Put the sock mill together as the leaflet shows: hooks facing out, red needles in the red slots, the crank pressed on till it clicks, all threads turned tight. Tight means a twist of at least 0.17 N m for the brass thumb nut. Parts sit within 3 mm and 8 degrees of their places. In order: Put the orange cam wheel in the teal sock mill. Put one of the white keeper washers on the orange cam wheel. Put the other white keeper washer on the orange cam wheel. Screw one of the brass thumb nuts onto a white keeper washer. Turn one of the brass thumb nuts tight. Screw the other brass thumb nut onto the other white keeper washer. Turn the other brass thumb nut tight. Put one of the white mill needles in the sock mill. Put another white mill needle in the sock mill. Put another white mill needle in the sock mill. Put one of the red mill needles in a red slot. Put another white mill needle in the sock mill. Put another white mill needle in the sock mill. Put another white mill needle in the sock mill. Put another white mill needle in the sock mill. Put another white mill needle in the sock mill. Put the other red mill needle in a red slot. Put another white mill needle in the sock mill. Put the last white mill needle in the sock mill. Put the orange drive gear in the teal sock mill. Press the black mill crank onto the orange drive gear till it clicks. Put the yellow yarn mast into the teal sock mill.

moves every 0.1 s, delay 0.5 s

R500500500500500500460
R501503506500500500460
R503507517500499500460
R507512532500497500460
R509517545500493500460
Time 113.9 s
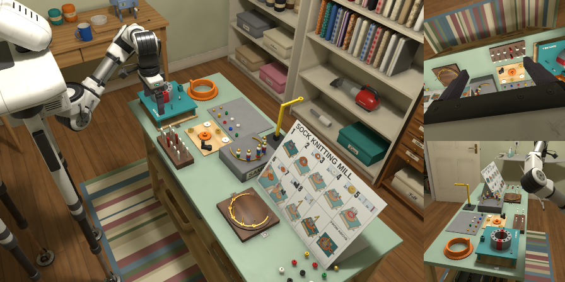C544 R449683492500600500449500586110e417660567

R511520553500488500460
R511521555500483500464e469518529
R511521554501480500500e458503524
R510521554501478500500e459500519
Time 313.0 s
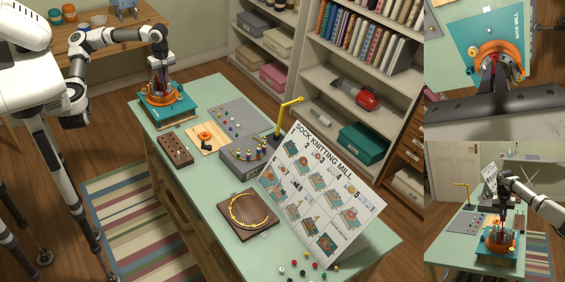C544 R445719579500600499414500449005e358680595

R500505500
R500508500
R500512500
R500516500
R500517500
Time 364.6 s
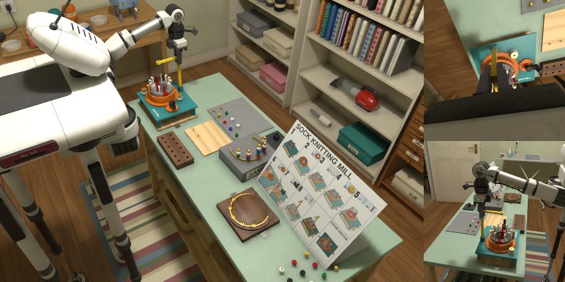C544 R461709603500600499550499413011e390675553

R500489500
R501479500
R504471501
R509469505
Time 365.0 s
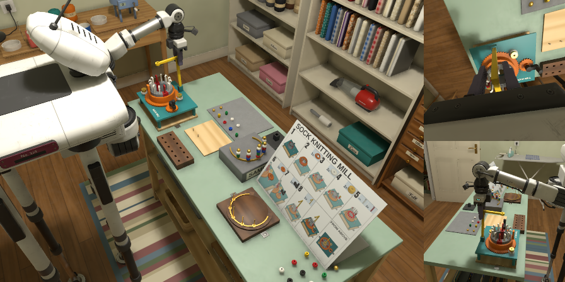C544 R461709603500600499550499413032e390675553

R524473514
R538480522
R541488523
R536492520
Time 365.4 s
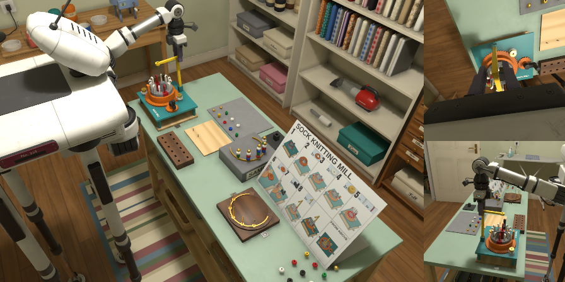C544 R461703603500600499550499413032e392673553

R525495515
R516497509
R507499504
hold
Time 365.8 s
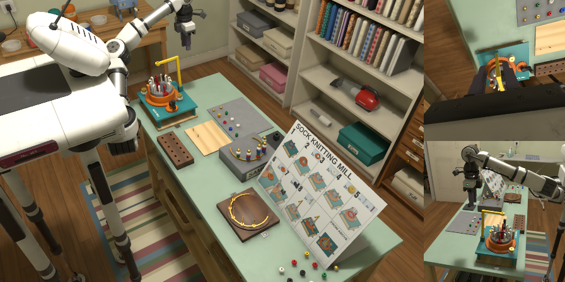C544 R473692610500600499550499413032e408668554

R500500501
hold
hold
hold
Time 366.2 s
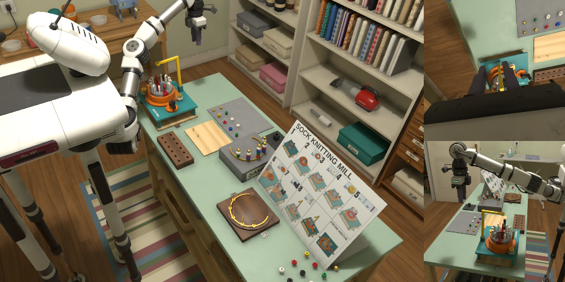C544 R483690615500600499550499413032e426667555

hold
hold
hold
hold
hold
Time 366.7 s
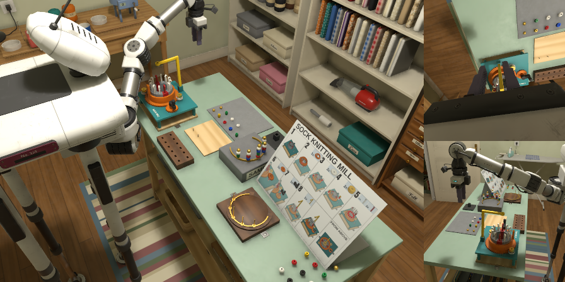C544 R483690615500600499550499413032e427667555

hold
hold
hold
hold
